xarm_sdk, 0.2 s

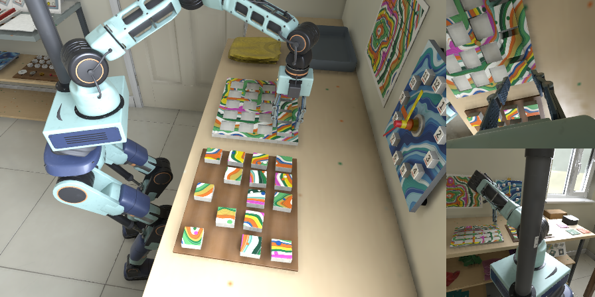R 607 -125 73, -1 2 -100, 94 -33 -2, 58. Camera 270 -843 712, 13 70 -70, 98 -18 -1
arm.set_servo_cartesian([606.7, -125.4, 72.8, -179.1, -1.0, 70.5])
arm.set_gripper_position(356)

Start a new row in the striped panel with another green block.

arm.set_servo_cartesian([591.3, -173.3, 77.1, -179.5, -0.7, 70.4])
arm.set_gripper_position(368)
